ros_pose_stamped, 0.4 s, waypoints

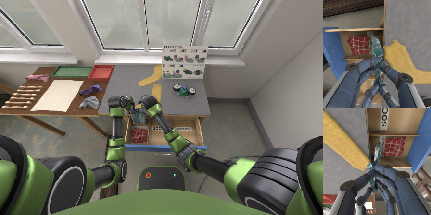R 546 145 867, 2 31 -95, -100 -7 -5, 0, tips 0 -8 144, 12 3 146, -12 3 147. L 547 215 858, 3 -10 -99, 99 -14 5, 0, tips 0 9 146, 12 -3 146, -12 -3 147. Base. Head 0 57. Camera 103 1 1601, 54 0 -84, 0 -100 0
right_pose: {position: {x: 0.5457, y: 0.1447, z: 0.8674}, orientation: {x: -0.725, y: 0.670, z: 0.099, w: 0.124}}
right_gripper: {position: 0.0000}
right_thumb: {thumb_x: 0.0000, thumb_y: -0.0084, thumb_z: 0.1445}
right_index: {index_x: 0.0115, index_y: 0.0035, index_z: 0.1458}
right_middle: {middle_x: -0.0115, middle_y: 0.0034, middle_z: 0.1467}
left_pose: {position: {x: 0.5475, y: 0.2151, z: 0.8583}, orientation: {x: 0.755, y: 0.653, z: -0.022, w: 0.050}}
left_gripper: {position: 0.0000}
left_thumb: {thumb_x: 0.0000, thumb_y: 0.0085, thumb_z: 0.1461}
left_index: {index_x: 0.0115, index_y: -0.0028, index_z: 0.1461}
left_middle: {middle_x: -0.0115, middle_y: -0.0031, middle_z: 0.1472}
base: {forward: 0.0000, left: 0.0000, turn_left: 0.000}
head: {pan: 0.002, tilt: 0.999}

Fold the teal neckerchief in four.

right_pose: {position: {x: 0.5476, y: 0.1434, z: 0.8605}, orientation: {x: -0.725, y: 0.670, z: 0.099, w: 0.124}}
right_thumb: {thumb_x: 0.0000, thumb_y: 0.0028, thumb_z: 0.1394}
right_index: {index_x: 0.0115, index_y: -0.0042, index_z: 0.1423}
right_middle: {middle_x: -0.0115, middle_y: -0.0060, middle_z: 0.1420}
left_pose: {position: {x: 0.5504, y: 0.2138, z: 0.8514}, orientation: {x: 0.755, y: 0.653, z: -0.022, w: 0.050}}
left_thumb: {thumb_x: 0.0000, thumb_y: -0.0204, thumb_z: 0.1289}
left_index: {index_x: 0.0115, index_y: 0.0170, index_z: 0.1349}
left_middle: {middle_x: -0.0115, middle_y: 0.0183, middle_z: 0.1354}
base: {forward: 0.0000, left: -0.0001, turn_left: 0.000}
